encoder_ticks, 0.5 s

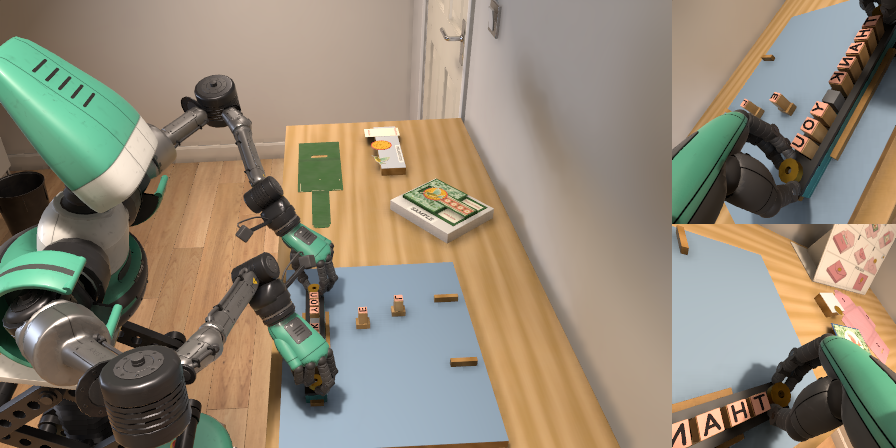R joints 123 50 -110 129 63 -100 123, 478 -188 59, 3 -2 -100, 70 -72 4, 20, tips 15 29 124, 24 63 125, 6 63 126, -10 42 56, -22 42 51. L joints 128 51 -116 130 61 -50 60, 480 63 60, 6 -2 -100, -86 51 -6, 19, tips 14 -28 124, 24 -63 125, 6 -61 125, -10 -43 56, -22 -42 51. Torso joints 151. Base. Camera 511 -934 899, 2 83 -56, 100 -4 -3
3445,2612,797,3512,2763,915,3449,20,15,29,124,24,63,125,6,63,126,-10,42,56,-22,42,51,3503,2633,730,3525,2739,1480,2736,19,14,-28,124,24,-63,125,6,-61,125,-10,-43,56,-22,-42,51,151,0,0,2048

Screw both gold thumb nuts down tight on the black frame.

3453,2673,786,3558,2705,994,3320,6,14,29,124,24,65,125,6,64,126,-10,43,56,-21,42,51,3488,2590,752,3541,2680,1361,2927,5,14,-28,124,23,-63,125,5,-61,125,-11,-43,56,-21,-41,51,151,0,0,2048
